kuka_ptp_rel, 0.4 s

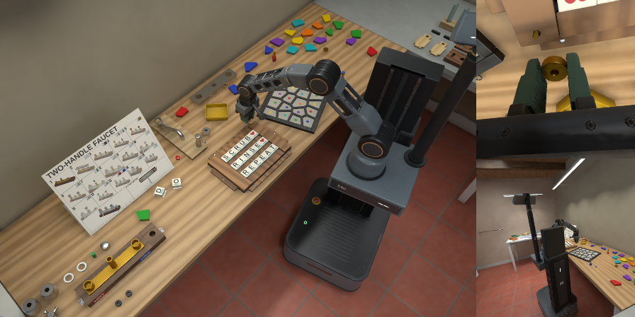R joints 89 44 83 0 53 -166, 68 -535 70, 1 -1 -100, 97 -24 1, 25. Torso joints 516. Base. Camera 1100 3 1419, -50 -28 -82, -48 88 -1

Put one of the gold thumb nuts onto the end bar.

PTP_REL {A1 0.90, A2 -2.91, A3 5.85, A4 0.02, A5 -2.95, A6 -0.93}
GRIP(12.5)
